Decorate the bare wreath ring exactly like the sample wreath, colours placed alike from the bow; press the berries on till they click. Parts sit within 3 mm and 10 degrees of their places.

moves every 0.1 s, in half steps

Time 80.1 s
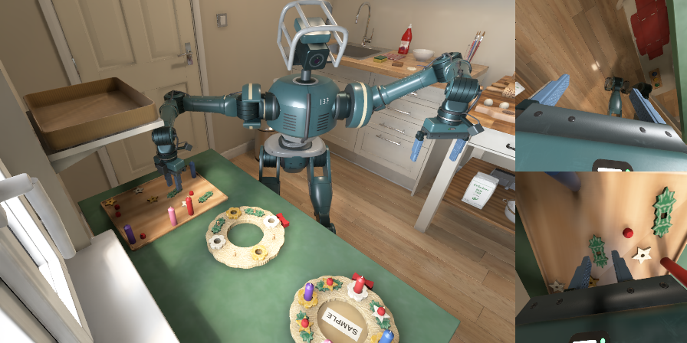C536 R420669459500600500585500447038e412615534 L634623433500600500400500498110e665572502

R495504503
hold
hold
hold
R498508500
R496518501
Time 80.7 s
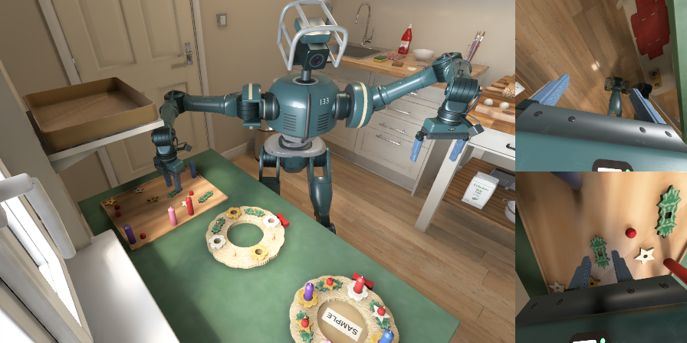C536 R419671459500600500585500447038e412615534 L634623433500600500400500498110e665572502

R495524503
R498526502
R498522502
R500516500
hold
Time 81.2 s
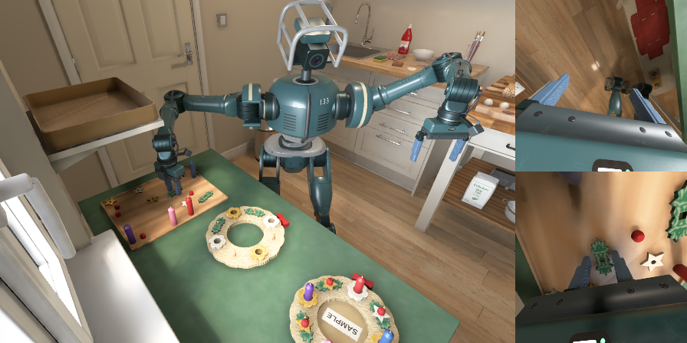C536 R419676459500600500585500447038e412615534 L634623433500600500400500498110e665572502

hold
hold
R500500500500500500480
hold
hold
hold
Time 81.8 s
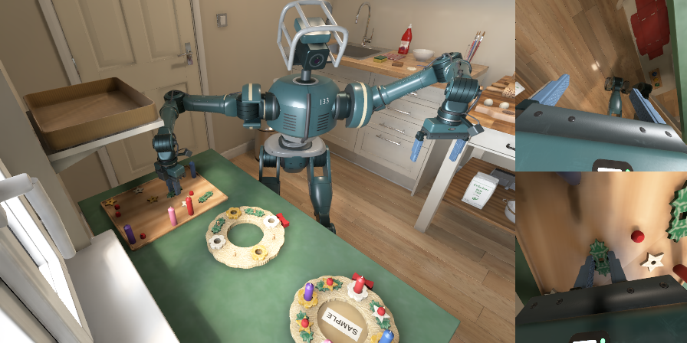C536 R419676459500600500585500447025e412615534 L634623433500600500400500498110e665572502

hold
hold
R500500500500500500491
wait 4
R500486498
R505472495
R529464482500504500500
R553466470500510498500
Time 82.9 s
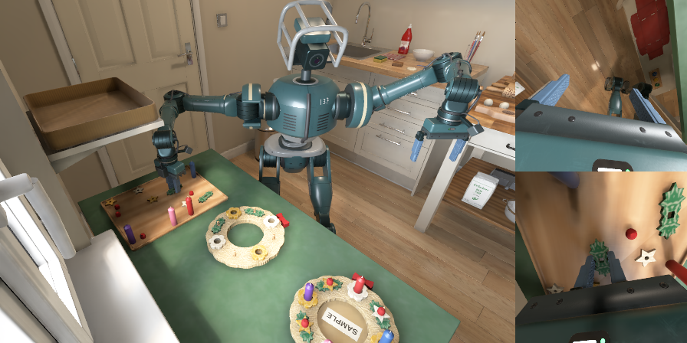C536 R421671458500600500584500446025e412615533 L634623433500600500400500498110e665572502

R570474459500520500500
R576484454500528500500
R579490452500534500500
R576494454500536498500
R572494453500538498500
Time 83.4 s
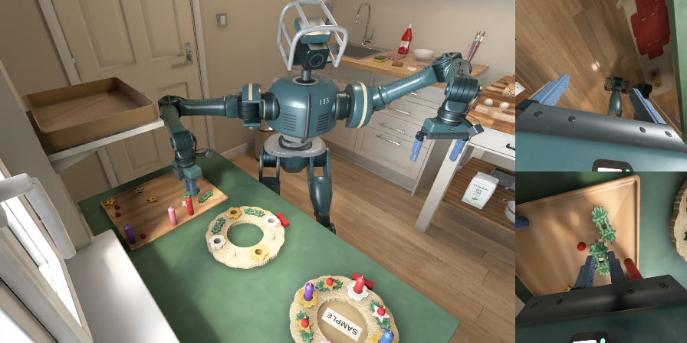C536 R441667446500600500568500426025e411614515 L634623433500600500400500498110e665572502

R568496452500538500500e510492423
R567496448500538500500e515488419 Le500494500
R564496443500536500500e521488420
R561494439500536500500
R557494436498536500500
